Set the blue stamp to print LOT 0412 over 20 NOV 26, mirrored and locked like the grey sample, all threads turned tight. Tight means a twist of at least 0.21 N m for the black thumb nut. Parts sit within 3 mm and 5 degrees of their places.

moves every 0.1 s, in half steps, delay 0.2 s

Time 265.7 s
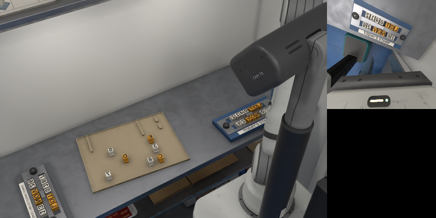C544 R601747520500600501554499584046e584623456

done
